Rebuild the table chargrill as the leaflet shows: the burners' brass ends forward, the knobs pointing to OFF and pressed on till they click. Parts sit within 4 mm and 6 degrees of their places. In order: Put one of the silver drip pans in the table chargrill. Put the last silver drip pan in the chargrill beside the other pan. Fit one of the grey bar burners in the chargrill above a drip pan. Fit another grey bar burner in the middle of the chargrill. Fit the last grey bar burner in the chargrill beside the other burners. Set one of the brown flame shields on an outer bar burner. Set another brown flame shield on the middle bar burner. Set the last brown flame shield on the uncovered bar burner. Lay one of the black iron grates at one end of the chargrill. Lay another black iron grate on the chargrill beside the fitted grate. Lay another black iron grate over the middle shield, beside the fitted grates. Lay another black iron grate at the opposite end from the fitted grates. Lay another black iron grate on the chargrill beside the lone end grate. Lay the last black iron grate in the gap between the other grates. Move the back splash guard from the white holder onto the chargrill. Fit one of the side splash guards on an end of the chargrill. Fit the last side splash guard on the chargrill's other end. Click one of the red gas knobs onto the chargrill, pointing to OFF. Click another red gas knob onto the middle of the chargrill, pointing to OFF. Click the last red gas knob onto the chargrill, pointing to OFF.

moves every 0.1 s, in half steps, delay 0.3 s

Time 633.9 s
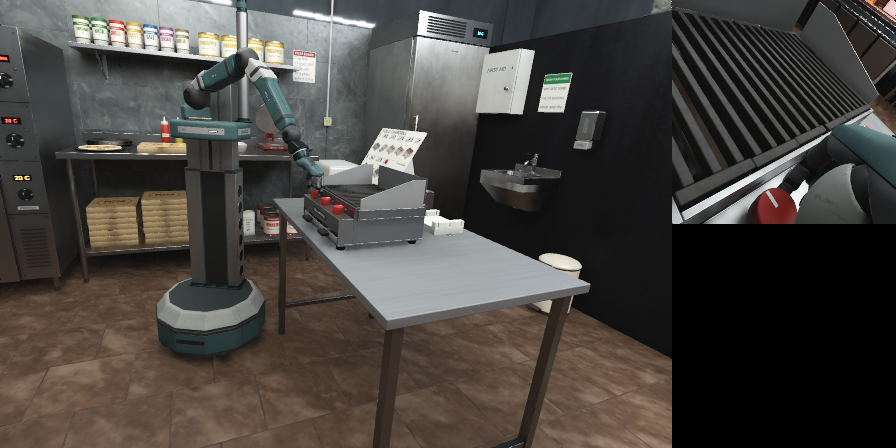C516 R483572599505599515572507431017t515524624i516568625m507544570e408452639

Rm500500497
hold
R500504500
R500508500m500501498
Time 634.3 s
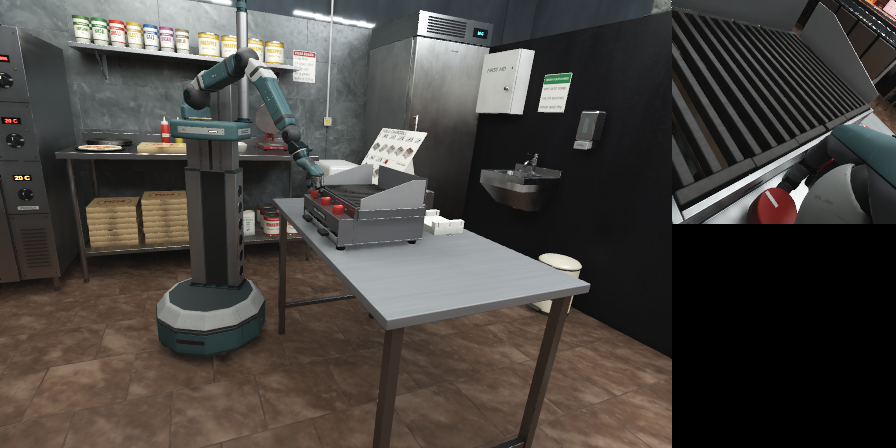C516 R483572599505599515572507431017t514524624i517568625m507544566e408452639

R500512500
R500514500
hold
Rt506537485
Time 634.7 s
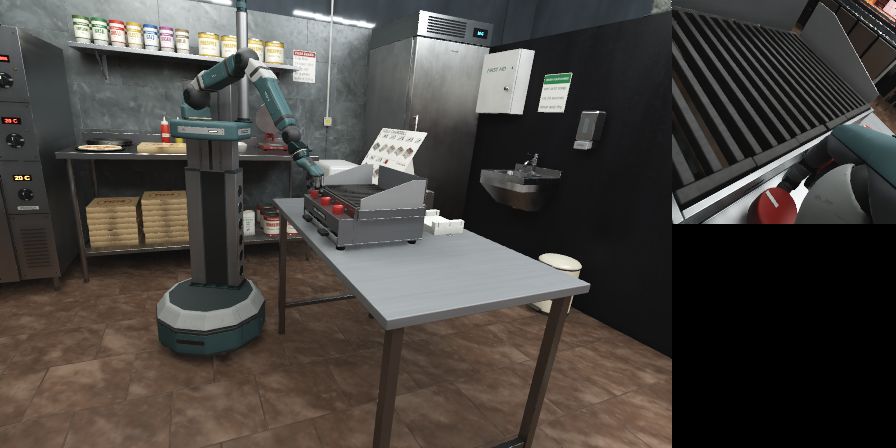C516 R483572599505599515572507431017t514524624i517568625m507544564e408452639

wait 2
R500516500
R500520500
R500520500
Rt507537485
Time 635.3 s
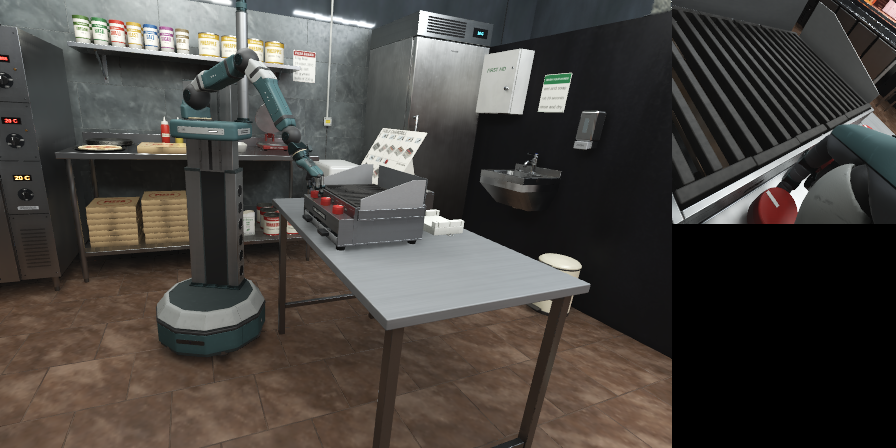C516 R483572599505599515572507431017t514524624i517568625m507545563e408452639

Rt505537486i504466485
R500518500
hold
R500522500
R500526500
hold
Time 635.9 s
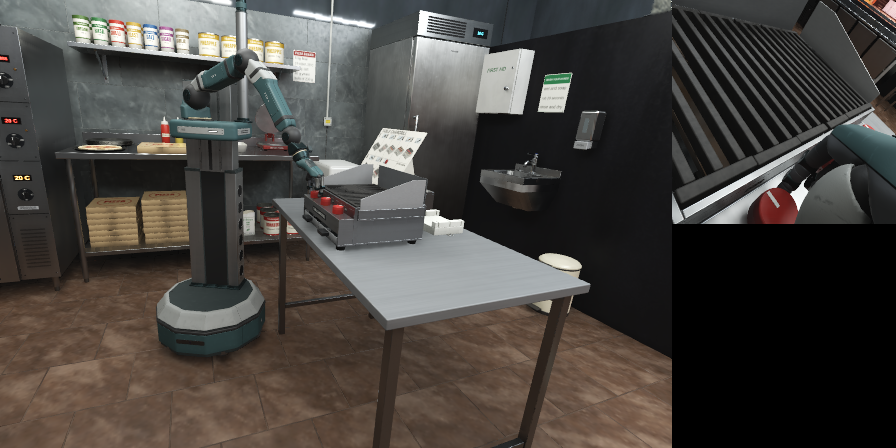C516 R483573599505599515572507431018t514523624i516568625m507545563e408453639

R496520502
hold
hold
R498512502
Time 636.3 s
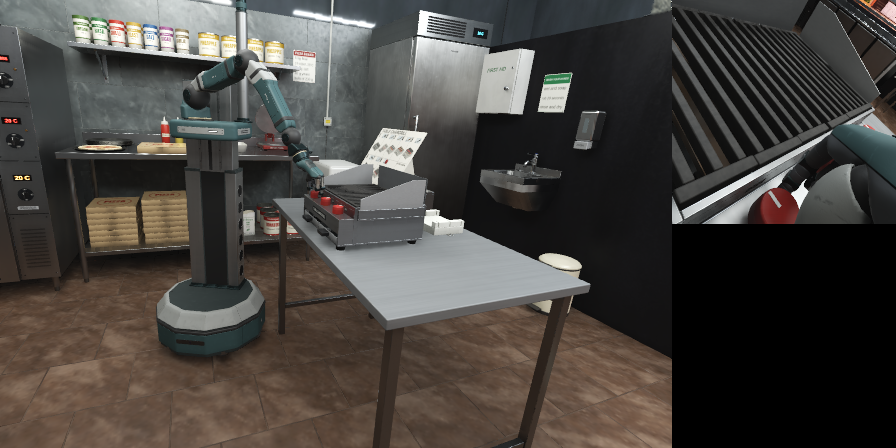C516 R483573599506599515572506431018t514523624i516566624m507545563e409453638

R498504504
R498498502
R498492502
R498492502
hold
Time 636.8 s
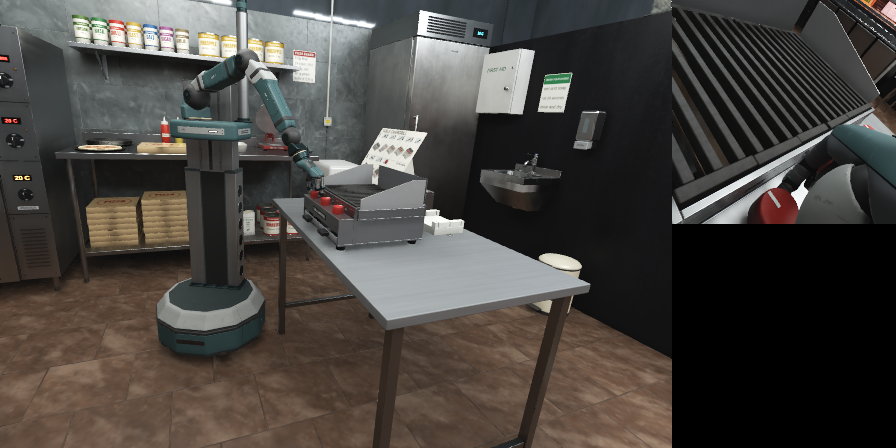C516 R483573599506599515572506431018t514523624i516566624m507545563e408453639

hold
R500496502
R500498502t504529491i503474490
R498498502t501510498i501491498
Rt500499500i500501500
Rt501497500i501503501
Rt501496499i501505500
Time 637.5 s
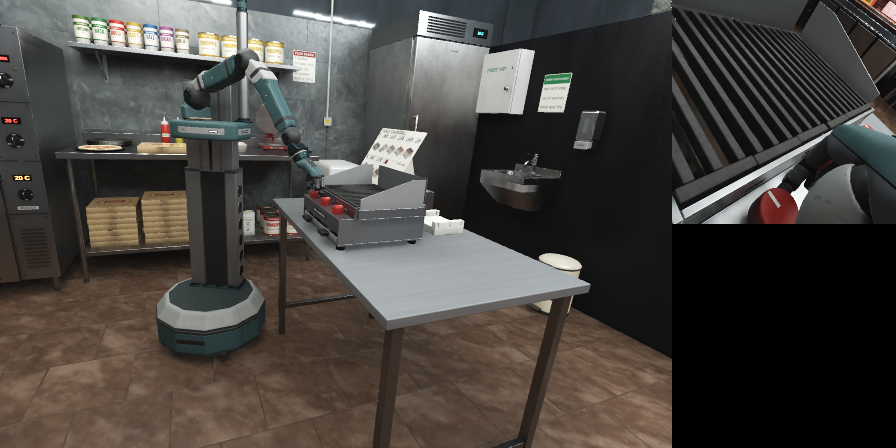C516 R483573599506599515572506431018t513523624i515567624m507545563e408452639

Rt501494499i500507500m500499505
Rt501497500i499508500m500499506
Rt501500501i499503501m500500506
Ri499499501m499500506
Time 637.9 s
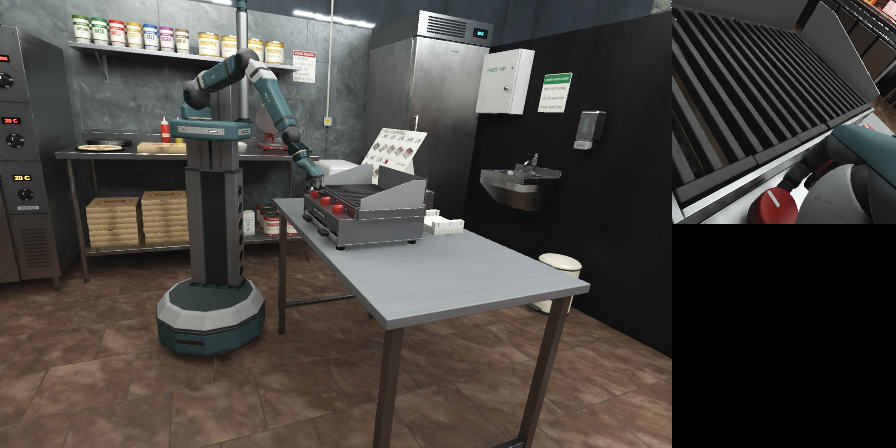C516 R483573599505599515572507431024t514519624i516572625m507545563e408452639

Rm499500505
hold
Rm500500502
R500500500
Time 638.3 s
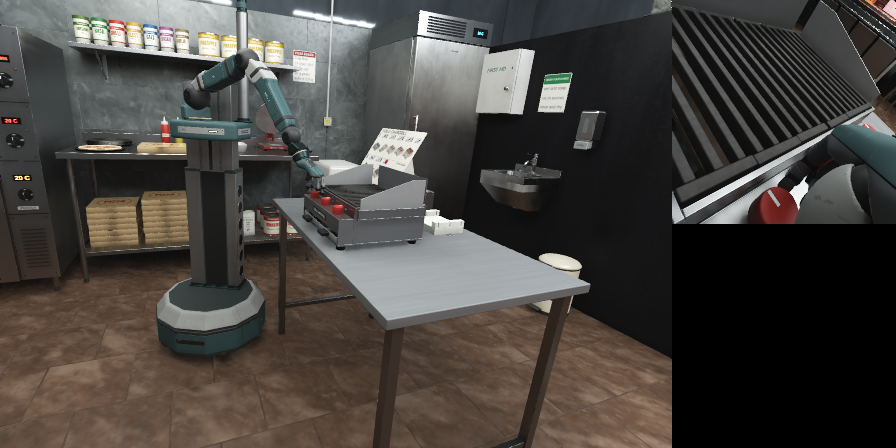C516 R483573599505599515572507431027t515517624i515576626m506544571e408452639

R500498500
R500482500
R500464500
R500452500
R498446500t500499500i500502500
R500438500
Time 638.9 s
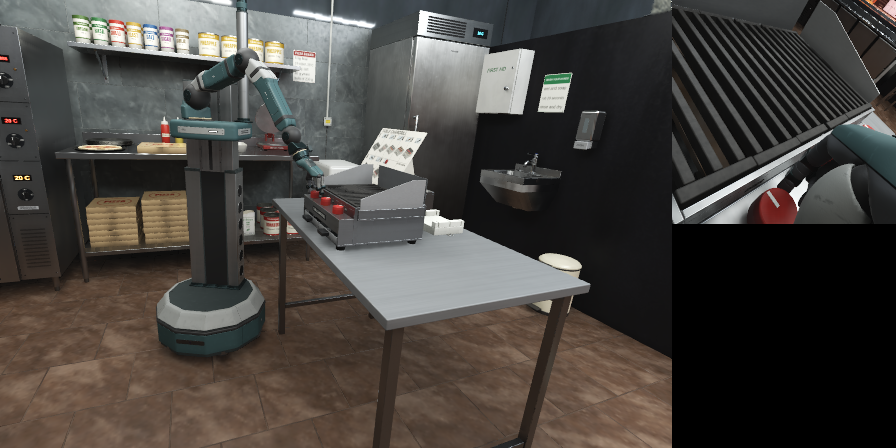C516 R483571599505599515572507431027t515518625i515575626m506544574e408451639

R500432500t500497500i500503500
R500434500
R500440500t500497500i500503500
R500452500
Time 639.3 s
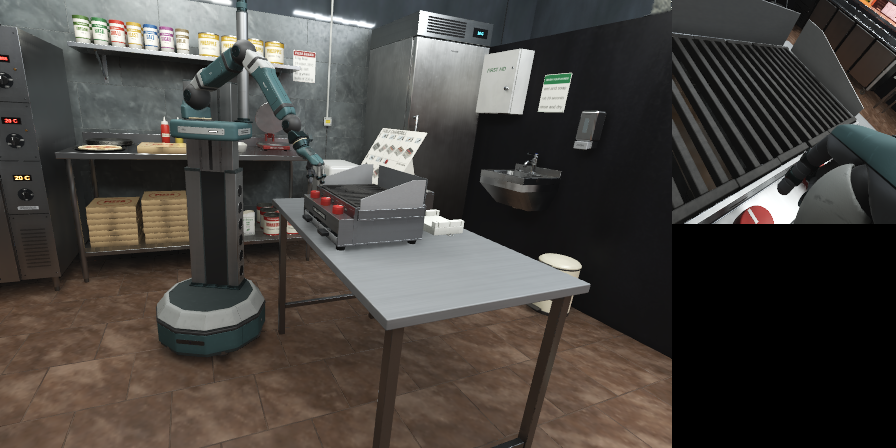C516 R483560599505599515572507431028t515517625i515577626m506544574e404443641

R500466500
R500482500
R500494500
hold
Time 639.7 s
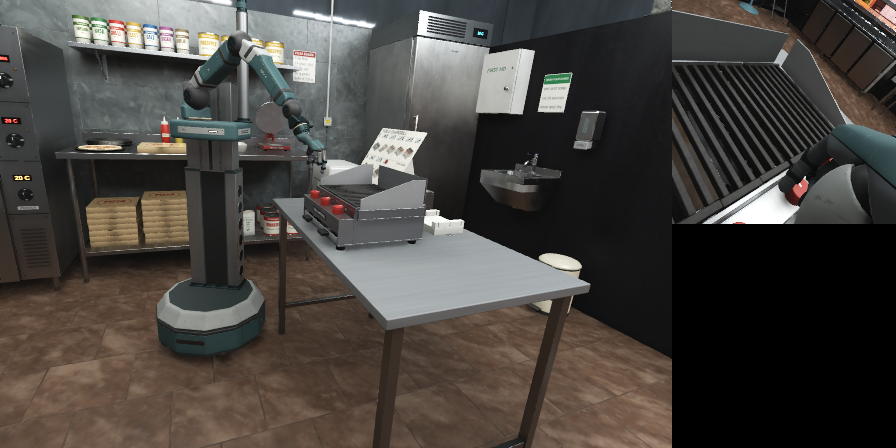C516 R483547599505599515572507431032t515514625i515580626m506544574e400436644

hold
hold
hold
hold
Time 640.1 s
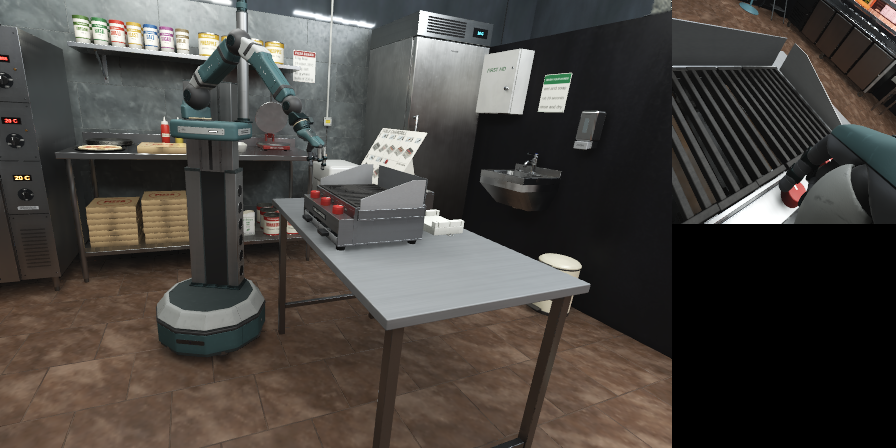C516 R483545599505599515572507431033t515514625i515580626m506544574e399435644

hold
hold
hold
hold
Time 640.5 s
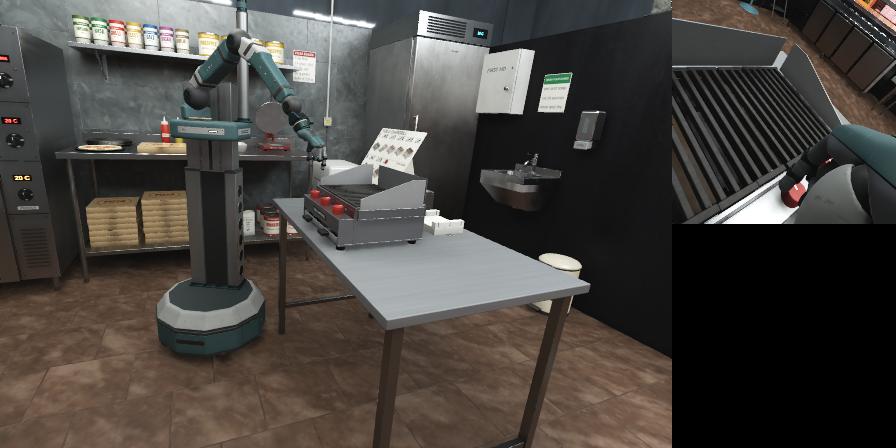C516 R483545599505599515572507431033t515514625i515580626m506544574e399435644

hold
hold
hold
hold
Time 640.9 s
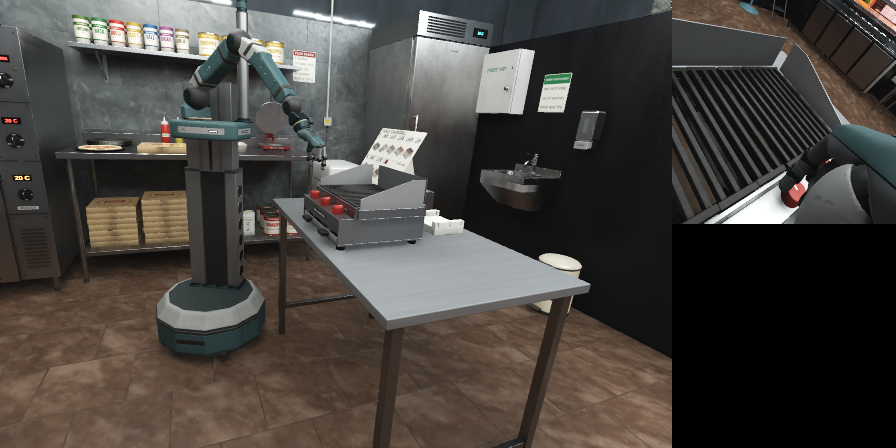C516 R483545599505599515572507431033t515514625i515580626m506544574e399435644

done
